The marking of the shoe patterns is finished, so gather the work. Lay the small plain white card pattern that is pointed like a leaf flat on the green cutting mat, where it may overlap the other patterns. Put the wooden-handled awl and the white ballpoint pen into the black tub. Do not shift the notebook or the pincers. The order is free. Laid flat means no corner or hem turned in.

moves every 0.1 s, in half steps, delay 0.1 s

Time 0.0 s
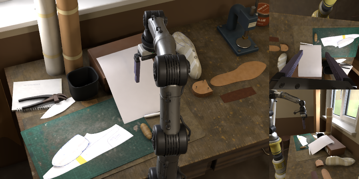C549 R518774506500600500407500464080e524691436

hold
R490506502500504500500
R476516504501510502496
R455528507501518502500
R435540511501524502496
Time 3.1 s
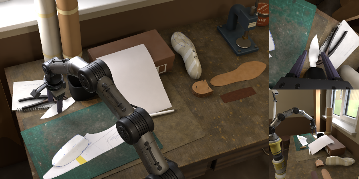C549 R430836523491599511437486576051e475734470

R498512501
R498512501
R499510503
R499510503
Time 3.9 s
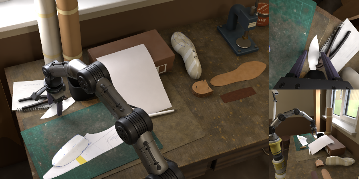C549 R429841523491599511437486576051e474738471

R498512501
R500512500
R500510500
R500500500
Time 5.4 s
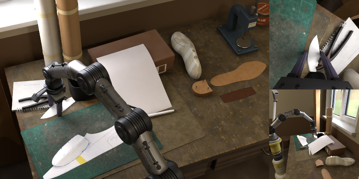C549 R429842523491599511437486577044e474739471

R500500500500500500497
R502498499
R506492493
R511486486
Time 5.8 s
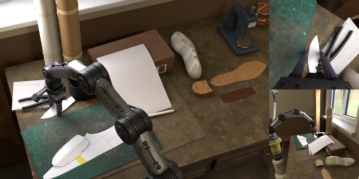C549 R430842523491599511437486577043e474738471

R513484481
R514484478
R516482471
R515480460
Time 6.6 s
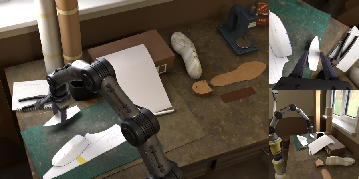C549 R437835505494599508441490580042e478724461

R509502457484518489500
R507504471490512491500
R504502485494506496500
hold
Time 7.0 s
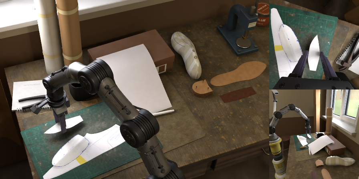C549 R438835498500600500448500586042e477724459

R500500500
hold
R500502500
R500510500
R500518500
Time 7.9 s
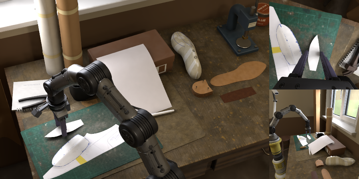C549 R438841497500600500448500586042e475727461

R500510500
R500504500500500500514
hold
hold
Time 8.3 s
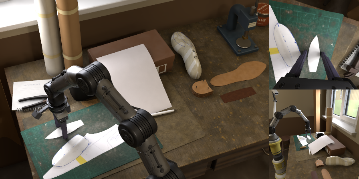C549 R438842498500600500448500586056e475728462

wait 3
R500482500
R507466501500498500500
R533460505496484502500
R565462508491468504497
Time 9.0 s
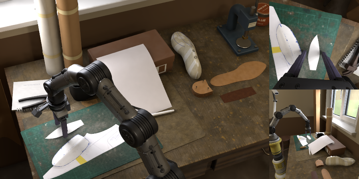C549 R440838498499600499446500584056e478724461

R592464510489454505500
R609468513486446504500
R614470515485444505500
R615470513485442505500
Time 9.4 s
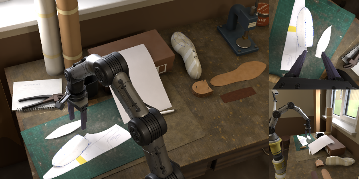C549 R460830500497599490421504561053e493717464

R617470512485440505500
R615472513485440505500
R610476512485438505500
R605482510485436505497
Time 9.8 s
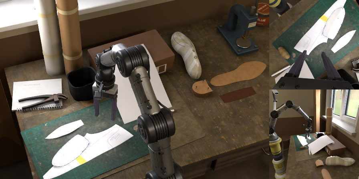C549 R485824503500598478402504520053e506714467

R595488506485438505500
R587494503485440505500
R581508501487450501500
R575522496490462498500
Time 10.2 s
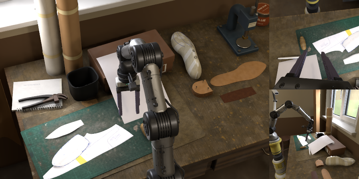C549 R506822504508595468403500475050e514715471

R552530490494472496500
R526528491497480497500
R508518494498488496500
R501506497499496498500
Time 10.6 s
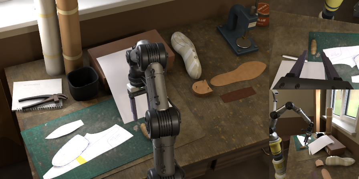C549 R515827503515593467409500458050e515717473

hold
hold
R501512497500500500497
R504526489
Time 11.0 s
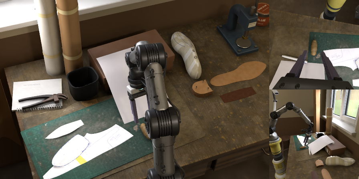C549 R515828502516593467410500457050e515718473

R506540484500500500495
R508544483500500500495
R508540483500500500496
R505532487
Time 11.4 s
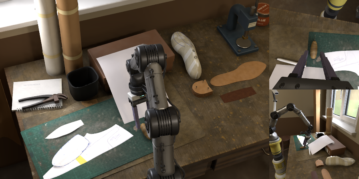C549 R516835499516593466410500456042e515721475

R502526490
R504520494
R503510497
hold
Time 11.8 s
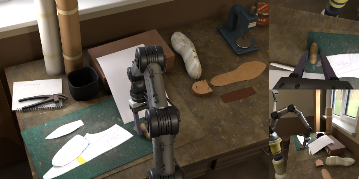C549 R517841497516593466410500456040e515723477

hold
R500500500500500500495
hold
R500500500500500500495
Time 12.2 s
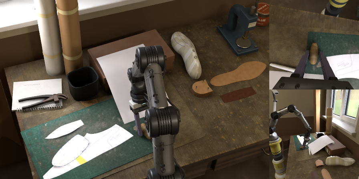C549 R517842497516593466410500456035e515724477

hold
R500500500500500500495
hold
R500500500500500500495
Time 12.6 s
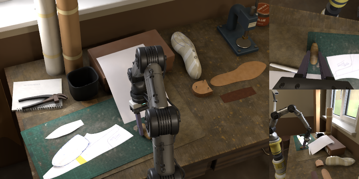C549 R517842497516593466410500456027e515724477

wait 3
R500500500500500500495
hold
hold
R496484502
R492468506502502499500
R471458524510506502500
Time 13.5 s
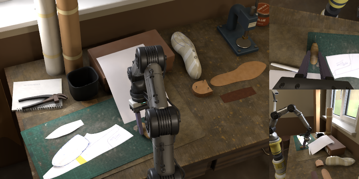C549 R517838498516593467410501457025e515722475

R449456542517510503500
R431454557522514506500
R418452567526516508500
R413452571527518508500
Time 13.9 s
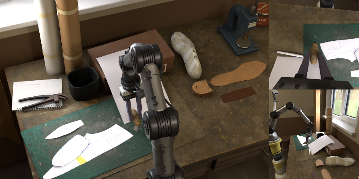C549 R503828509510598481406503466025e510716471

R413452571529518507500
R414450573530518509500
R412450574530518509500
R413452576532520508500
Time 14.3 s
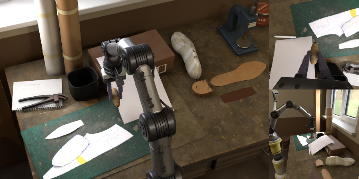C549 R483817525504600502402504480025e504714468

R414454577535522509500
R415456579536522508500
R417464578536522508500
R427476572527516506500
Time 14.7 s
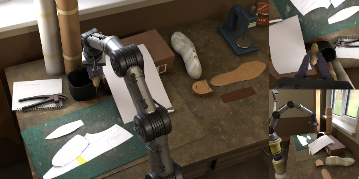C549 R465808542501596527400501498025e496716467

R442490561517510503500
R462502547512506501500
R479510531509504500500
R492508517506502499500
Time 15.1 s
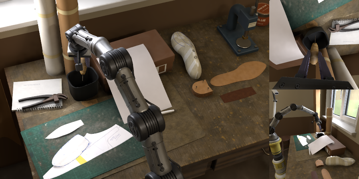C549 R456808553501593536400500504025e490723471

R498502505
hold
hold
R499516498
R499534498
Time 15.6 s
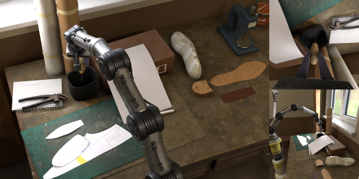C549 R455809553502593538400500504025e489724472

R499554498
R502564499
R502568499
R500562500
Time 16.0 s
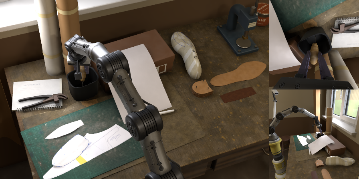C549 R455822553502593537400500504025e488730475

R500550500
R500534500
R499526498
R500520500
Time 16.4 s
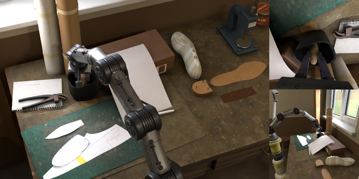C549 R455831553502593537400500504025e486734477

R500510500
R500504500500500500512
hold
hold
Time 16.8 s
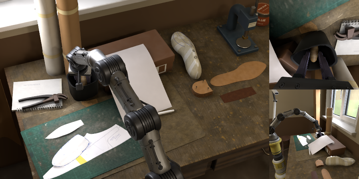C549 R455833553502593537400500504037e486735477

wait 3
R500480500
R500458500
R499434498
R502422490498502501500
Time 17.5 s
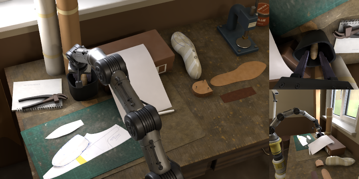C549 R455827553502593538400500504037e487731475

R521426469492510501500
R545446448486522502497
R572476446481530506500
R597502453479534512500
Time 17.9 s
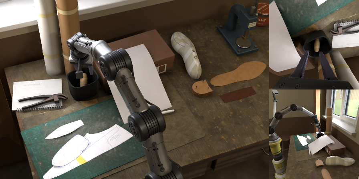C549 R462813545503595531401499515034e494720469

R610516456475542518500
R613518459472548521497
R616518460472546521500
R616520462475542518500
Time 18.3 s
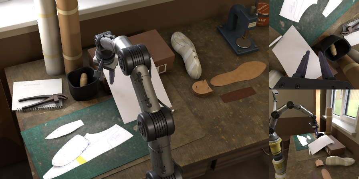C549 R486816536497599512412491546031e509715469

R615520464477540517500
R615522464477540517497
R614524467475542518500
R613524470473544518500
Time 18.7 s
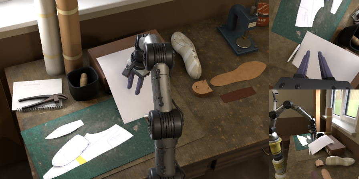C549 R511820528484599497432491572028e526715472

R608524472472548521500
R600524478472548521500
R591526488481536517500
R580530498491520510497
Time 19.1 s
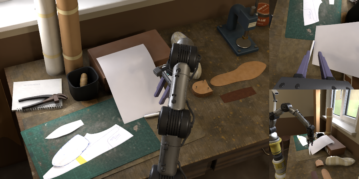C549 R534825523466593486462499592028e544722476

R552530508496512506500
R523524516498510505500
R506514513
R500506504500502500500
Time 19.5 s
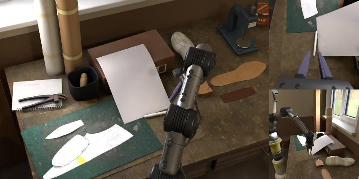C549 R543831524459590487471500596025e551728479

hold
R500500500
R499502498500500500497
R492514497
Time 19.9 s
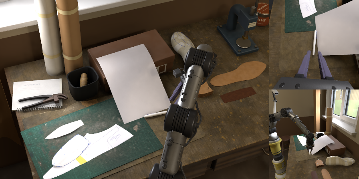C549 R543831525459590488471500596022e551728479

R485530496500498500497
R482538495502496499500
R482538493
R484532494
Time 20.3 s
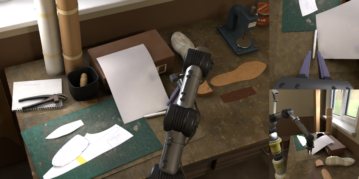C549 R540839523460591488469499595019e549731481

R489526496
R495514498
hold
hold
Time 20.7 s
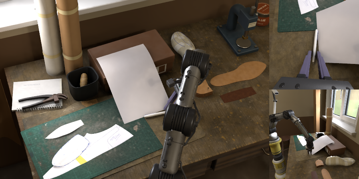C549 R538842523460591488469499595019e549733482

R500500500500500500495
hold
R500500500500500500495
hold
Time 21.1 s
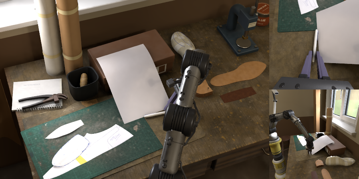C549 R538842523460591488469499595010e549733482

R500500500500500500497
hold
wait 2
R500482500
R496460502
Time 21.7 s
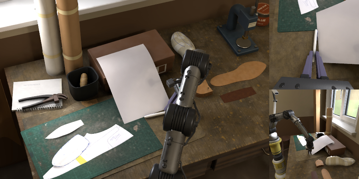C549 R538841523460591488469500595009e548732482

R485442506502498495500
R469434509503494488500
R442434517506492484500
R417438526509490481500
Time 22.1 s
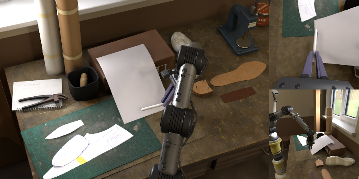C549 R531828525467594489466499594009e540722477

R406442529514486472500
R404444529519484468500
R403444532519484468500
R401444533518484470500
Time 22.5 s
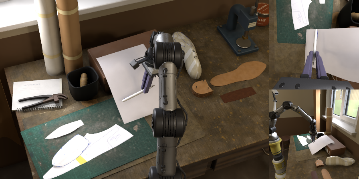C549 R513817531487599497457497590009e526715472

R400446531517486473500
R400446531517488473500
R398448532518486470500
R398450532519484468500
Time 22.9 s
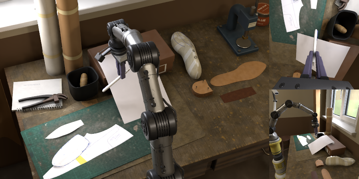C549 R488803538512599511445497584009e505713468

R399454534521482464500
R400460536523482464500
R406478530518486472500
R421498524513490481500
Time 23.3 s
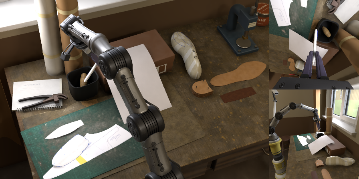C549 R466795546533590528435500576009e486722469

R453518517510492489500
R480526509508494492500
R495520502
R500508500
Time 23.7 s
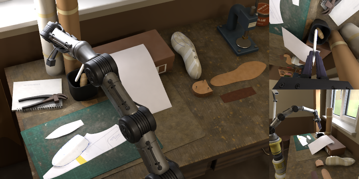C549 R460799548538586535432501573009e480729470

hold
hold
R500516500
R501534502
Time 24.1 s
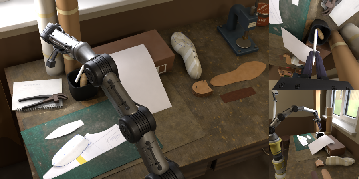C549 R460800548538586535432500573009e480729470

R503552501
R502564499
R500568500502500499500
R500562500
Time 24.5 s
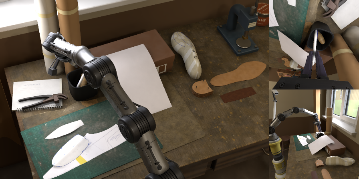C549 R460813548538586535432500573009e478734472

R500548500501500502500
R500534500
R500526500
R500522500
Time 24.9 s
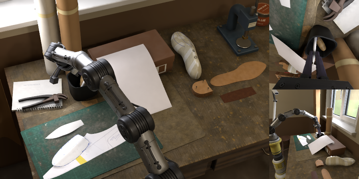C549 R460821548538586535432500573009e477737474

R500514500
R500504500500500500516
hold
hold
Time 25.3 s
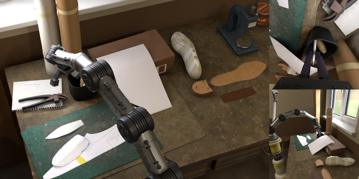C549 R460823548538586535432500573025e477738474

hold
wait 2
R500484500
R501466497500500500503
R502444495
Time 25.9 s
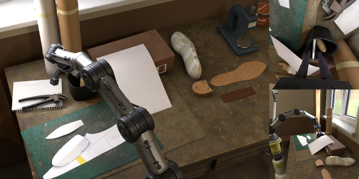C549 R460820548537586535432499573028e478736473

R506436484496500502525
R518442457490500511500
R530460430480500520529
R532470425479500522500
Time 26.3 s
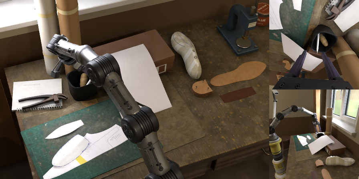C549 R464808539530591529432500573067e485722467

R527478431482500519512
R521484449486502513500
R515490465489502509500
R508494483
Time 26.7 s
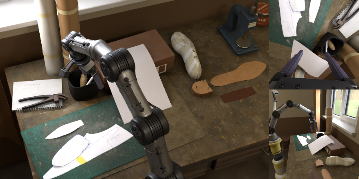C549 R468804528521596520432500573079e492714461

R502498495
hold
hold
hold
